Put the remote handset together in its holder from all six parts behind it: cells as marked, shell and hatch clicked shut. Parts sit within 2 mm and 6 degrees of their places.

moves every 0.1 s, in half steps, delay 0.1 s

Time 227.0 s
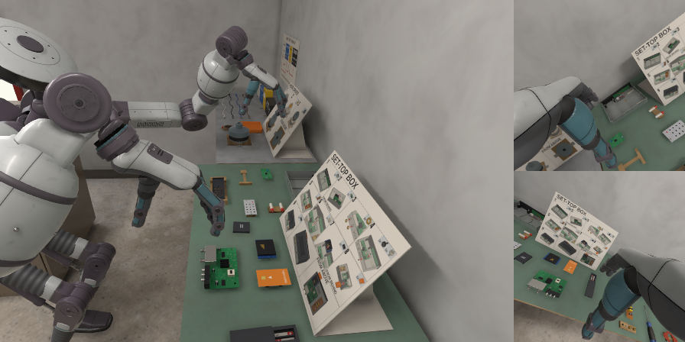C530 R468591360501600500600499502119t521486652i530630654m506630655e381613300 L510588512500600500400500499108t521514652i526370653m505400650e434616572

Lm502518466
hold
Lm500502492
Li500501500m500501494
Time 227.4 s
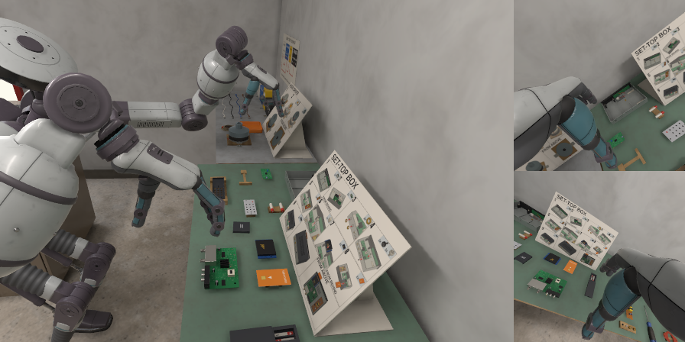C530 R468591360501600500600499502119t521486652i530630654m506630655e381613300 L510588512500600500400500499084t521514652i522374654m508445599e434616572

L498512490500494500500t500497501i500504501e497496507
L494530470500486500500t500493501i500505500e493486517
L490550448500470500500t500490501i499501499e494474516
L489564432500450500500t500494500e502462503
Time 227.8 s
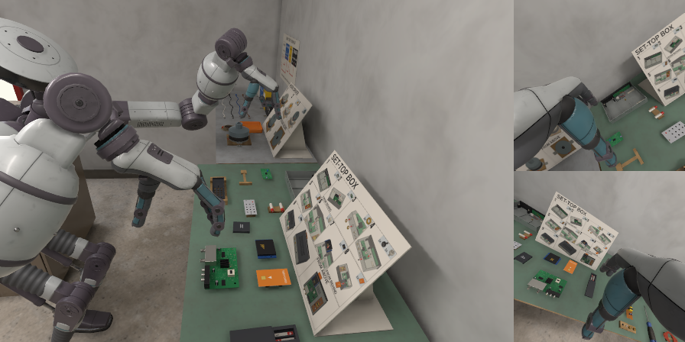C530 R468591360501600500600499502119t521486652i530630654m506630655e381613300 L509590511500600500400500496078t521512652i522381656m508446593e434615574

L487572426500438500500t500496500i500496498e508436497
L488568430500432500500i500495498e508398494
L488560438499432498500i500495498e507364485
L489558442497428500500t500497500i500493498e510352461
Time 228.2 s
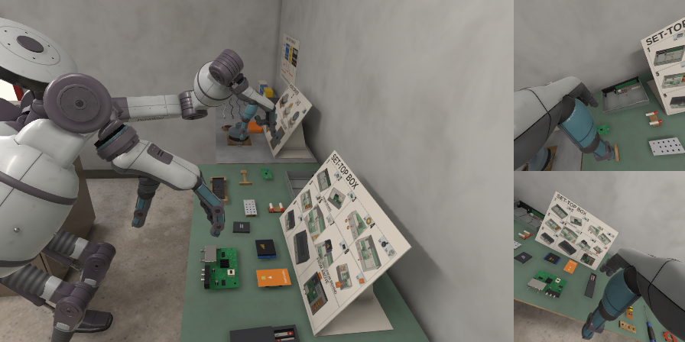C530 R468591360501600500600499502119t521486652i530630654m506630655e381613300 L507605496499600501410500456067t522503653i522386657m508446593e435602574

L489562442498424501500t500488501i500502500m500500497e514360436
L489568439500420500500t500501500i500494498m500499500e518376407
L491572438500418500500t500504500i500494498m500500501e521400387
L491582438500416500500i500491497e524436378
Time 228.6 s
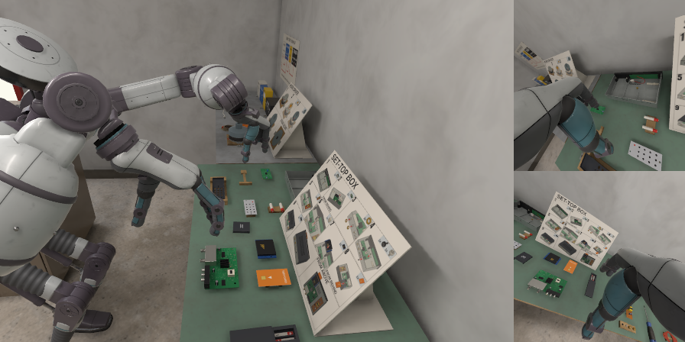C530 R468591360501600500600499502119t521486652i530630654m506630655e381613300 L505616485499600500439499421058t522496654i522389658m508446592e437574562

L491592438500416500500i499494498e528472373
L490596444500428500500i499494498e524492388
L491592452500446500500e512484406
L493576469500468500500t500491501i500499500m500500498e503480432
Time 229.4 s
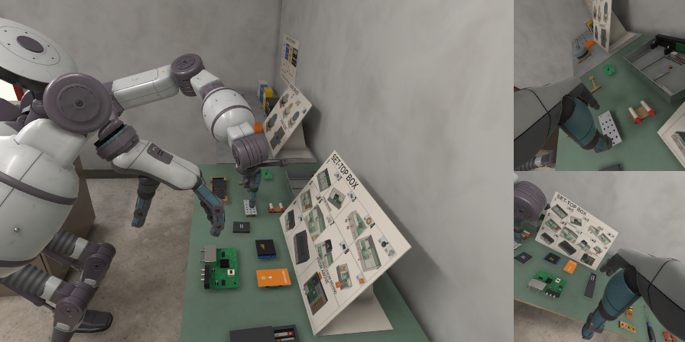C530 R468591360501600500600499502119t521486652i530630654m506630655e381613300 L502648466500600500513500401037t522481654i523401658m508446590e443562527

L501500502t499528500i498475497
Lt499495499i499509497
L500504500t500482499i500521498
L501516502t500487499i500512499
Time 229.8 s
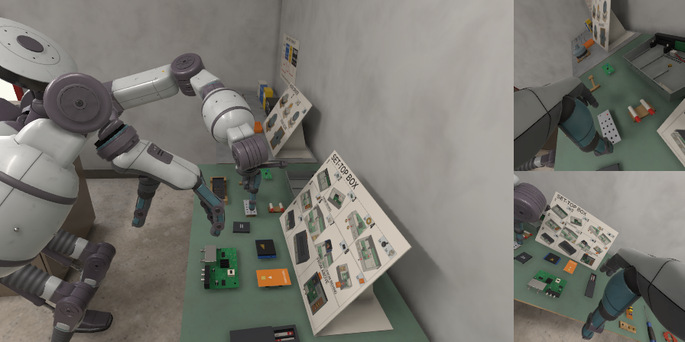C530 R468591360501600500600499502119t521486652i530630654m506630655e381613300 L502649466500600500512500401050t521491654i521394656m508446592e443562527

L502532503t500503499i500496499
L502542503t500509500i500491500
L501544502t500511500i500490500
L500534500t500511500i500489500
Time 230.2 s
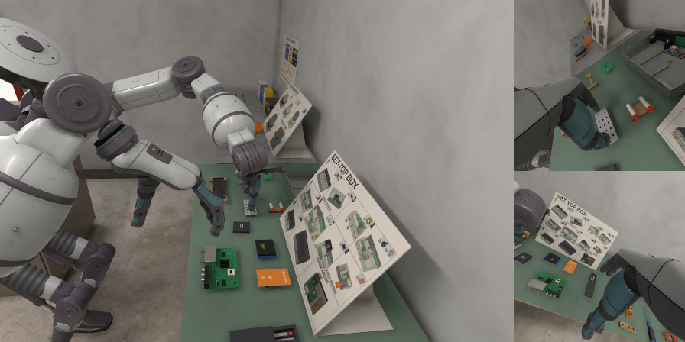C530 R468591360501600500600499502119t521486652i530630654m506630655e381613300 L502654467500600500512500401036t521481653i522403655m508446593e444565527

L500524500t500511500i500489500
Lt501514500i500486500
Lt501515499i500485499
Lt500510499i500491499
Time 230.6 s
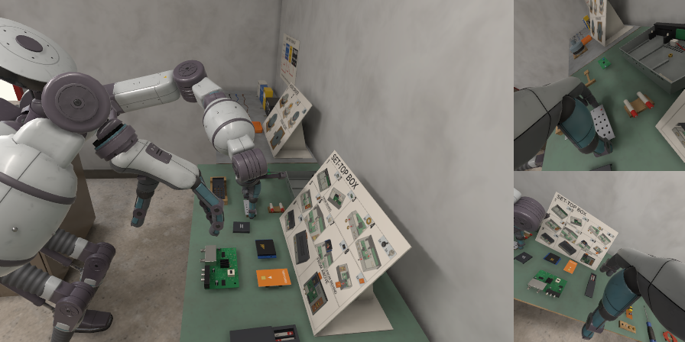C530 R468591360501600500600499502119t521486652i530630654m506630655e381613300 L502658467500600500512500401056t521494653i522390655m508446593e445568527

Lt500503500i500498500
Lt500498501i500502501
hold
Lt500497500i500503500
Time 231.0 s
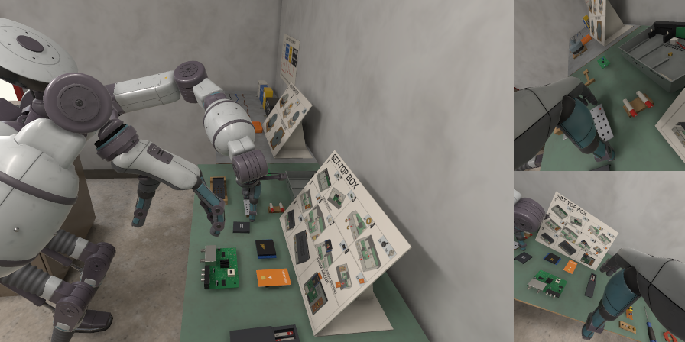C530 R468591360501600500600499502119t521486652i530630654m506630655e381613300 L502659467500600500512500401072t522505653i522380654m508446593e445569527

Lt500496500i500504500
Lt500496500i500504500
Lt500496500i500504500
Lt500496500i500504500
Lt500496500i500504500
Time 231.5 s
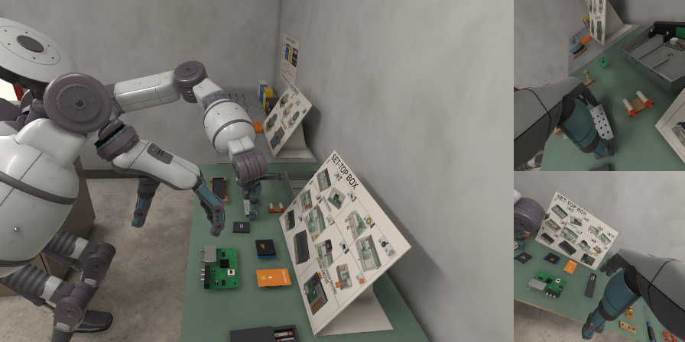C530 R468591360501600500600499502119t521486652i530630654m506630655e381613300 L502659467500600500512500401061t522498653i522387655m508446593e445569527

Lt500496500i500504500
Lt500496500i500504500
Lt499500500i500501500
Lt500499500i500501500m500500498
Lt500498500i500502500m500500497
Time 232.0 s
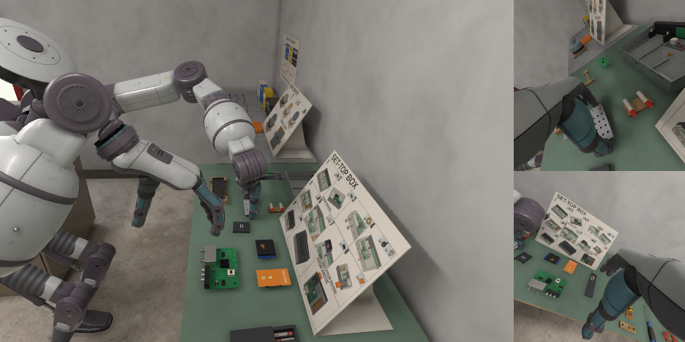C530 R468591360501600500600499502119t521486652i530630654m506630655e381613300 L502659467500600500512500401056t522495653i522390655m508446593e445569527

Lm500500497
Lm500500498
L500496500t500498500i500502500m500500498
L500492500e498490497
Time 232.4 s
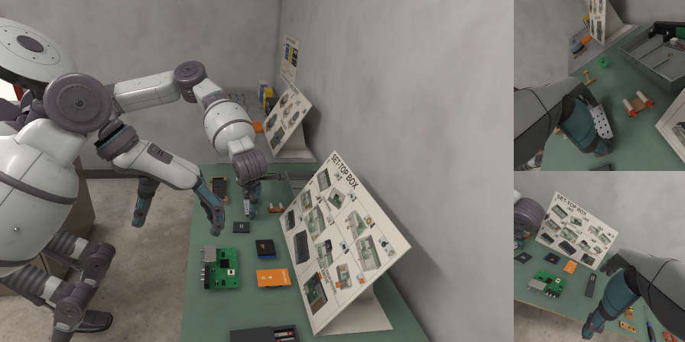C530 R468591360501600500600499502119t521486652i530630654m506630655e381613300 L502659467500600500512500401056t522494653i522390655m508446589e445569527

L500486500t500497500
L500482500
L500480500
L500482500
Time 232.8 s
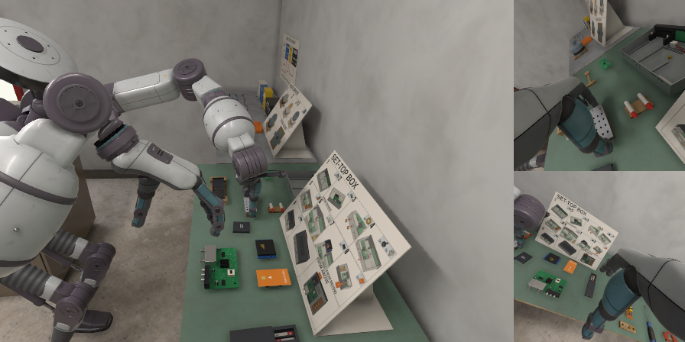C530 R468591360501600500600499502119t521486652i530630654m506630655e381613300 L502656467500600500512500401055t522494653i522391655m508446588e445567527

L500488500
hold
hold
L500498500i500503500
L497486502500506500500
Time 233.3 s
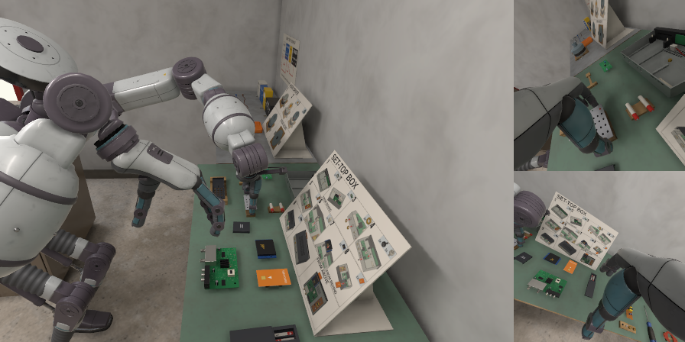C530 R468591360501600500600499502119t521486652i530630654m506630655e381613300 L502654467500600500512500401055t522493653i522391655m508446588e444565527

L492472506500518500500
L487464509500538500500e481456533
L481468511500558500500
L479474515499570498500
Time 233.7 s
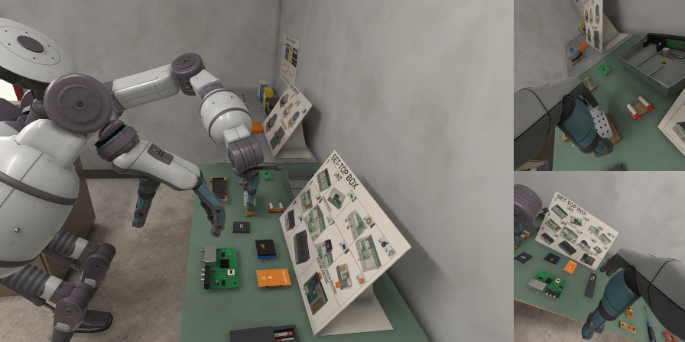C530 R468591360501600500600499502119t521486652i530630654m506630655e381613300 L501650468500600500499500400055t522493653i521391654m508446588e442561530

L477480516499574498500
L477486516497574500500e467466582
L476490514497574500500e468480586
L476492514499574498500e474516602
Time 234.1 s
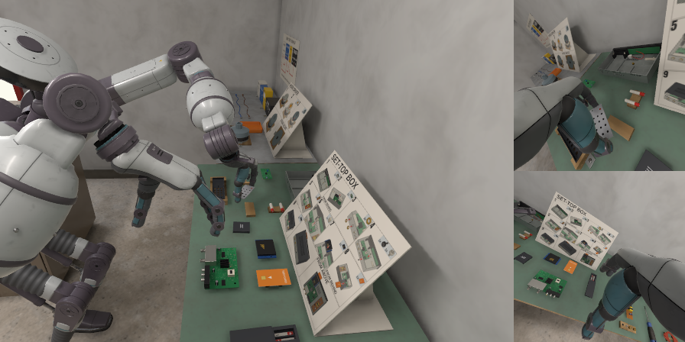C530 R468591360501600500600499502119t521486652i530630654m506630655e381613300 L496645471500600499451500413055t522493653i521391654m508446588e437553545

L477494516499576498500
L480498517497576500500
L481498515497574500500
L479498515497574500500e454516595
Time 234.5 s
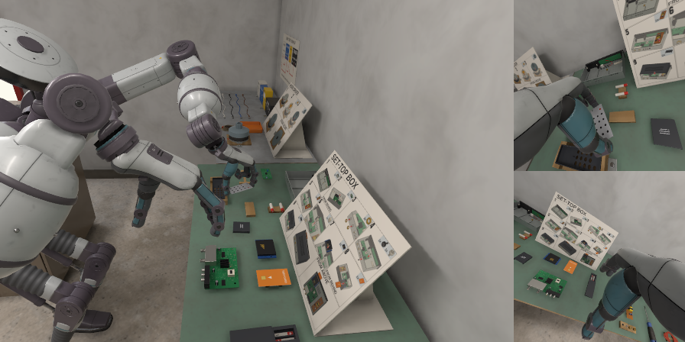C530 R468591360501600500600499502119t521486652i530630654m506630655e381613300 L492644473501600499413500450055t522493653i521391654m508446588e430556564

L479500515497574500500e451516593
L479500515497576500500e449524592
L480502517497576500500e450532586
L480502517496574498500
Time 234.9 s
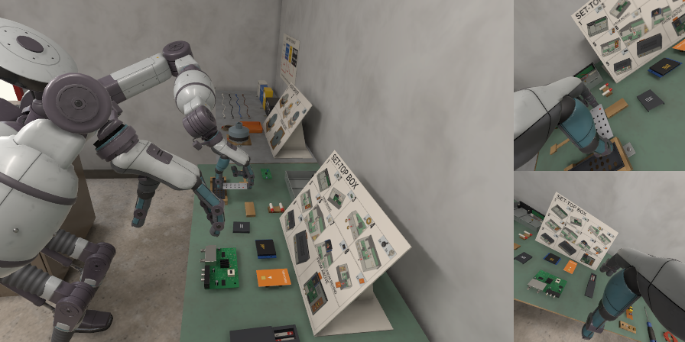C530 R468591360501600500600499502119t521486652i530630654m506630655e381613300 L487644476500600499400500500055t522493653i521391654m508446588e421559582

L480502517496574498500e456560580
L481502515497574500500e462560568
L483506517497572500500e466546553
L481506515497568500500
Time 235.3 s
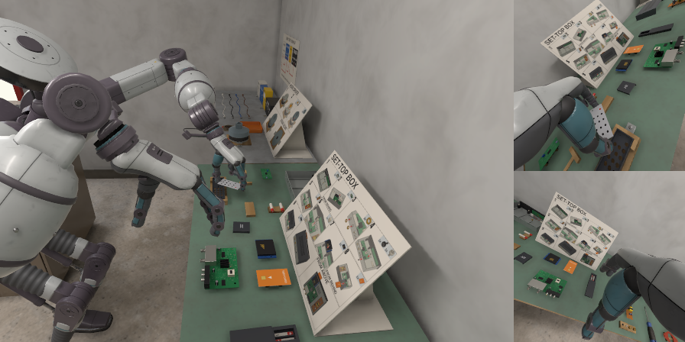C530 R468591360501600500600499502119t521486652i530630654m506630655e381613300 L483644478502600498411502545055t522493653i521391654m508446588e412568597

L480506514497566500500
L479508515498566501500e491568529
L478512518498568501500
L478516518498564501500
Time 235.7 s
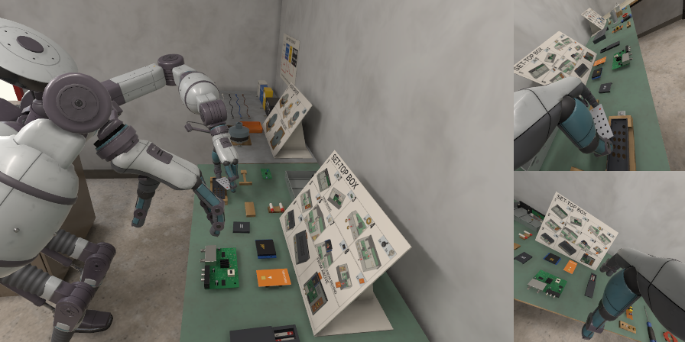C530 R468591360501600500600499502119t521486652i530630654m506630655e381613300 L478645482503600497447504585055t522493653i521391654m508446588e408577603

L479518515498556501500
L479520515500542503500
L480524514500524503500
L487522509500510503500
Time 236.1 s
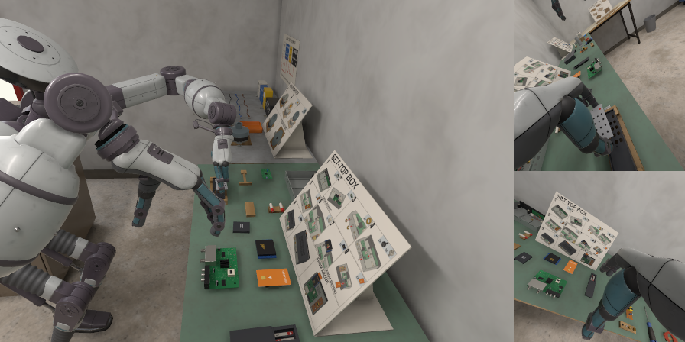C530 R468591360501600500600499502119t521486652i530630654m506630655e381613300 L474648485503600496484504599055t522493653i521391654m508446588e408588606

L493512505t500497500i500503500
L498502501t500497500e502494496
Lt500499500m500500505
Lt500497500i500504500
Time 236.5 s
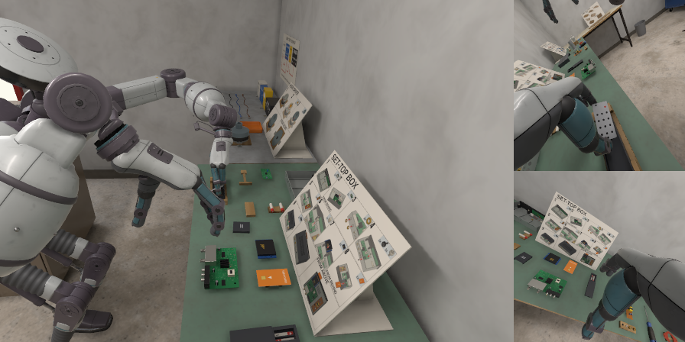C530 R468591360501600500600499502119t521486652i530630654m506630655e381613300 L472651486502600496488505599051t522491653i522394654m508446588e407590606

Lt500495500i500506500
hold
Lt500496500i500499500
Lt500496500i500499500
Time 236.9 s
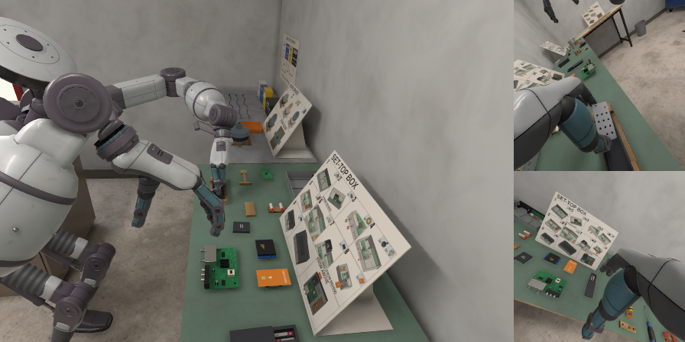C530 R468591360501600500600499502119t521486652i530630654m506630655e380613300 L472651486501600496488504599044t522486653i521399654m508446593e407589606

Lt500496500i500499500
Lt500496500
Lt500496500
Lt500496500
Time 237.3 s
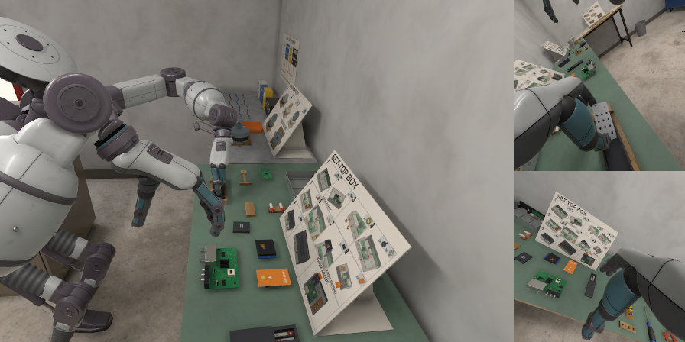C530 R468591360501600500600499502119t521486652i530630654m506630655e380613300 L472651486501600496488504599040t522482653i521397654m508446593e407589606

hold
Lt499497500
Lt499497500
Lt500497500
Lt500497500
Lt500497500
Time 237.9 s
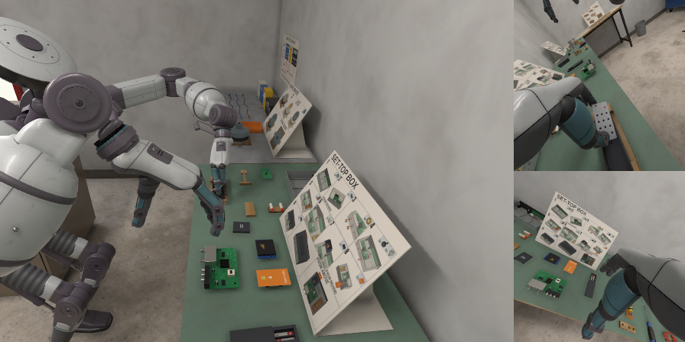C530 R468591360501600500600499502119t521486652i530630654m506630655e380613300 L472651486501600496488504599034t521475653i521397654m508446593e407589606

Lt500497500
Lt500497500
Lt500497500
Lt500497500
Lt500497500
Lt500497500
Lt500497500
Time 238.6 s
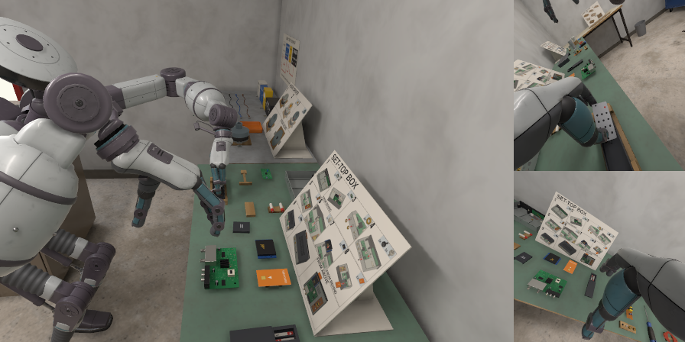C530 R468591360501600500600499502119t521486652i530630654m506630655e380613300 L472651486501600496488504599028t521469653i521397654m508446593e407589606

L500500500501500502500t500497500
Lt500497500
L500500500501500502500t500497500
Lt500497500
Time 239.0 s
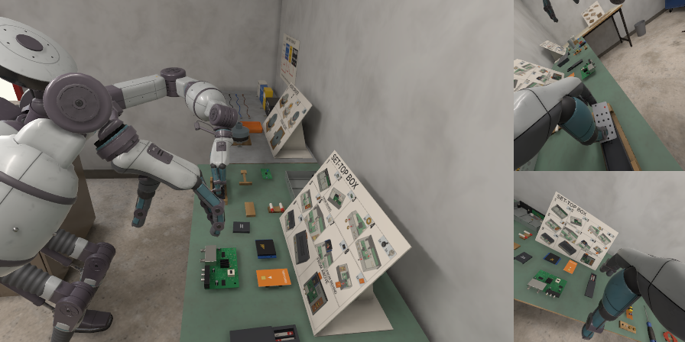C530 R468591360501600500600499502119t521486652i530630654m506630655e380613300 L472651486500600496488504599024t521466653i521397654m508446593e407589606

hold
Lt500498500
Lt500497500
hold
Lt500513500i500511500
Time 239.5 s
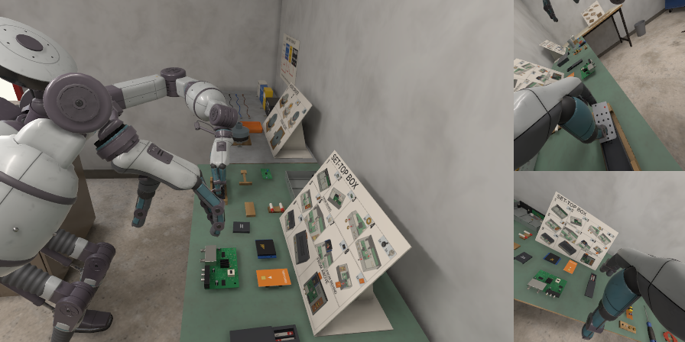C530 R468591360501600500600499502119t521486652i530630654m506630655e380613300 L472651486500600496488504599020t522462653i521397654m508446593e407589606

Lt500519500i500509500
Lt500520500i500503500
L499502498504500499500t500513500i500495500
L499502496507500500500i500494500
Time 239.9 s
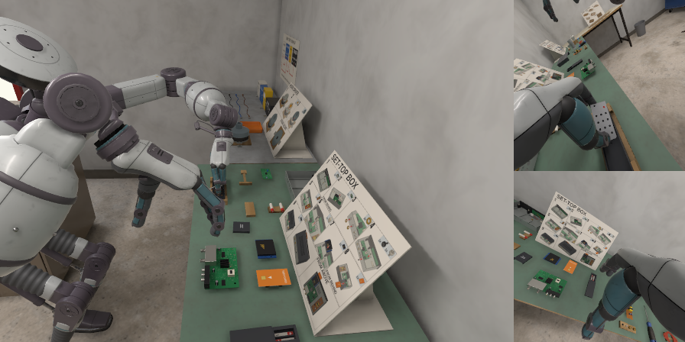C530 R468591360501600500600499502119t521486652i530630654m506630655e380613300 L472651486500600497488503599036t521481654i521404655m508446593e407589606

L500502493511500502500
L501504494513500501500
L499504496513500501500
L498504494513500501500
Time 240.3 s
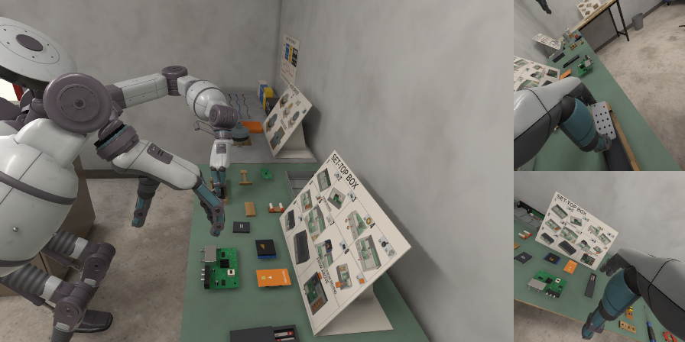C530 R468591360501600500600499502119t521486652i530630654m506630655e380613300 L472651485499600503488497599042t521485654i521399654m508446593e410587603

L498504494513500501500
L499504496511500502500
hold
L500500500503500500500
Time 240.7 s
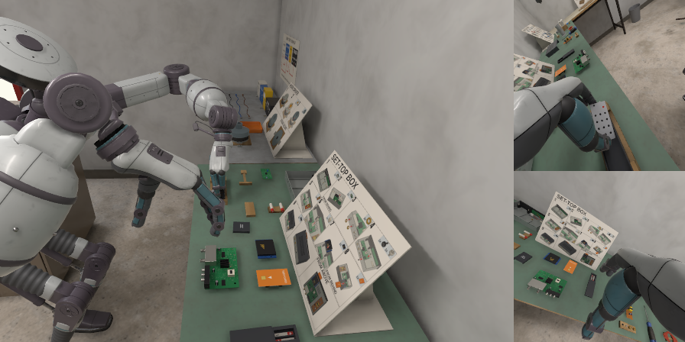C530 R468591360501600500600499502119t521486652i530630654m506630655e380613300 L471652485498599512488488599043t521485654i521399654m508446593e413584600

hold
hold
hold
Lt500502500i500498500
hold
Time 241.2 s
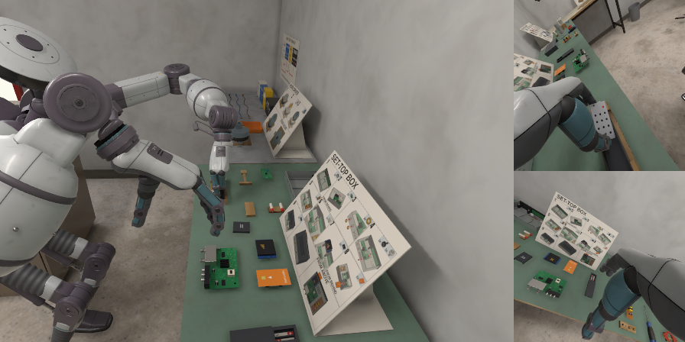C530 R468591360501600500600499502119t521486652i530630654m506630655e380613300 L471652485498599513488487598043t521485654i521399654m508446593e414583599

L499500498i500498500
hold
Lt500503499i500497500
L498498501
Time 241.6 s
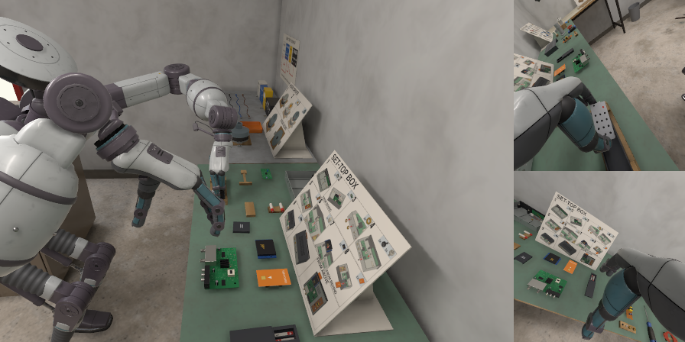C530 R468591360501600500600499502119t521486652i530630654m506630655e380613300 L471652485498599513488487598045t521487654i521397654m508446593e414583599

Lt500503500
hold
Lt500502500i500498500
Lt500502500i500497500
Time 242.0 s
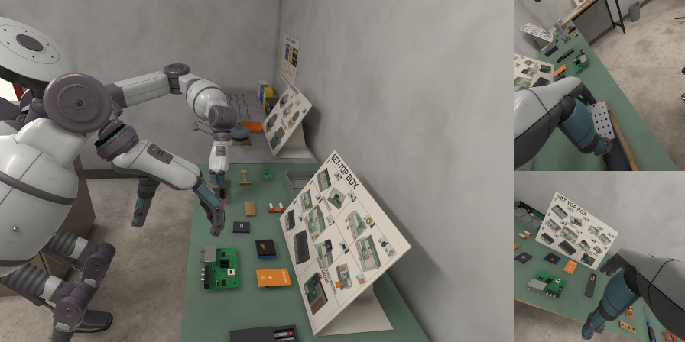C530 R468591360501600500600499502119t521486652i530630654m506630655e380613300 L471652485498599513488487598050t521490653i521394654m508446593e414583599

L499500498
hold
Lt500502500i500498500
Lt500503500i500498500
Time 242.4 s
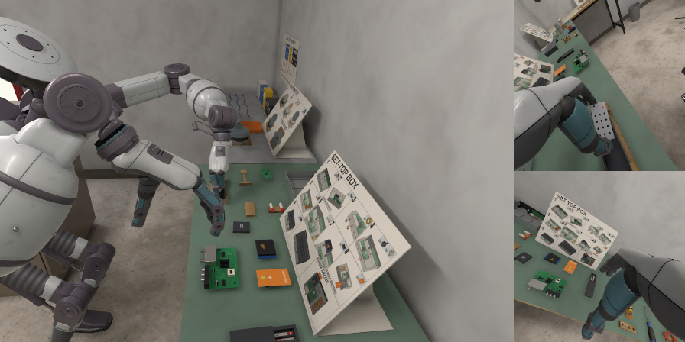C530 R468591360501600500600499502119t521486652i530630654m506630655e380613300 L471652484498599513488487598053t521492653i521392654m508446593e414583599

Li500498500
hold
Lt500502500i500498500
L498500501t500503500i500497500
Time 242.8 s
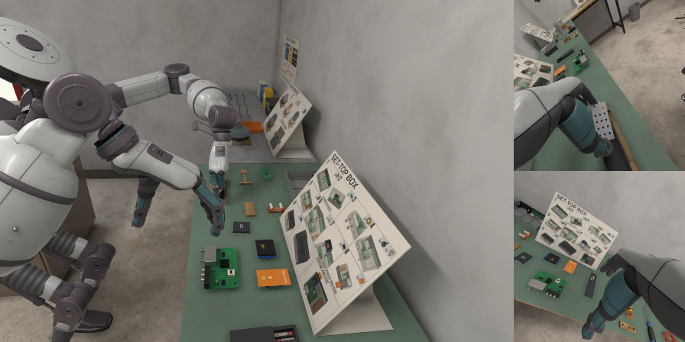C530 R468591360501600500600499502119t521486652i530630654m506630655e380613300 L471652484498599513488487598057t521495653i521389654m508446593e414583599

hold
hold
L499498498t500502500i500498500
Lt500503500i500498500
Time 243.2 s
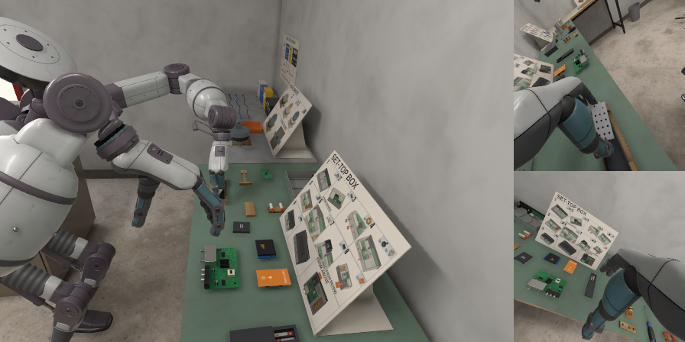C530 R468591360501600500600499502119t521486652i530630654m506630655e380613300 L471652485498599513488487598061t521497653i521387655m508446593e414583599

Lt500502500
hold
Lt500502500i500497500
L498500501
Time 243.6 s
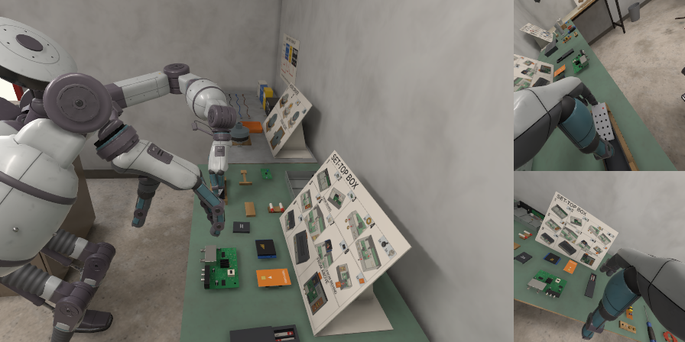C530 R468591360501600500600499502119t521486652i530630654m506630655e380613300 L471652484498599513488487598064t521500653i521385655m508446593e414583599

Lt500502500
hold
hold
hold
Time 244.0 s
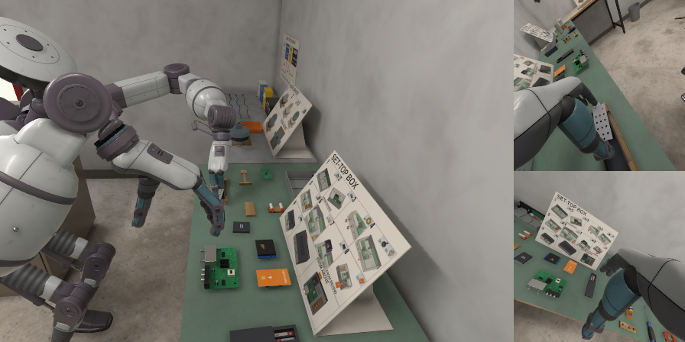C530 R468591360501600500600499502119t521486652i530630654m506630655e380613300 L470652485498599513488487598068t521502653i521382654m508446593e414583599

L502502499496508501500
L503504498490516500500e500514503
L506506498487520499500
L506508498484522499500
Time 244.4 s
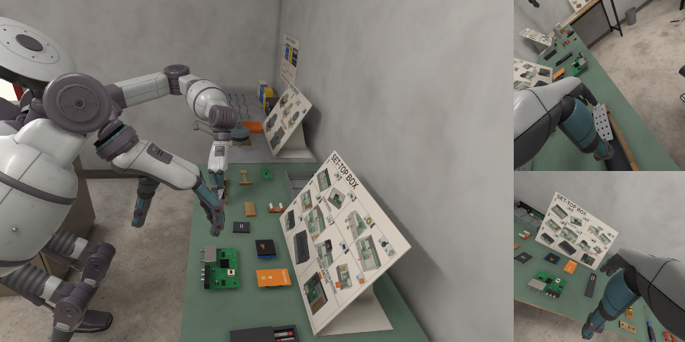C530 R468591360501600500600499502119t521486652i530630654m506630655e380613300 L471652484499600510493490599068t521502653i521382654m508446593e414585600

L505508497486522500500
L505508497487520499500t500498500i500502500
L503508498493512500500
L499510498t500497500i500503500m500500498
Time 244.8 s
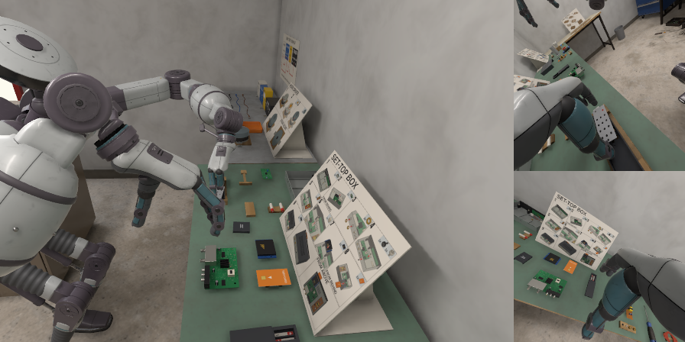C530 R468591360501600500600499502119t521486652i530630654m506630655e380613300 L472653483501600500508500600068t521502653i521382655m508446593e414591600

L499508498m501500500
L500508500t500497500i500503500m500500499
L500508500t500498500i501500500m500500501
Lt501497500
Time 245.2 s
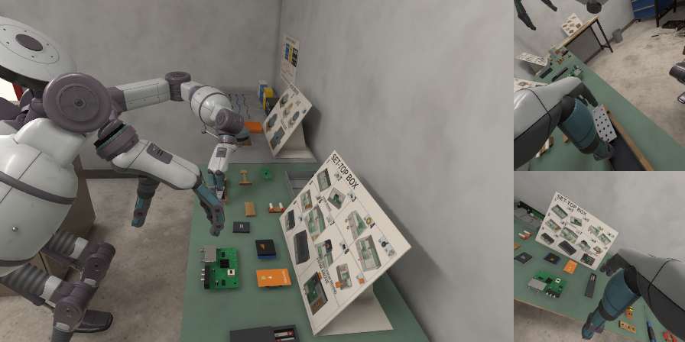C530 R468591360501600500600499502119t521486652i530630654m506630655e380613300 L472654483500600499510501600065t521501653i521386655m509446592e414592600

Li500499500
hold
Lt501496501
hold
Lt502496501
L500504500500500500500t502495501
L500498500502498499500
